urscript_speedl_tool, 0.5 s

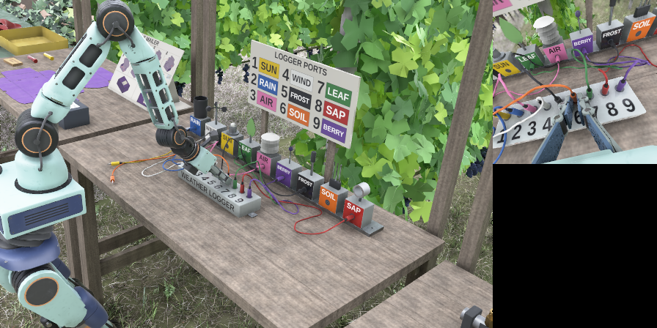R -29 852 1566, 54 71 46, 65 0 -76, 11. Base. Camera 922, 2 45 89, 100 -5 0

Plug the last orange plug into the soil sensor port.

speedl(in_tool([-0.002, 0.000, -0.004, 0.00, -0.01, 0.00]), a=5)
rq_move(212)
set_base([-0.001, 0.000, 0.000])
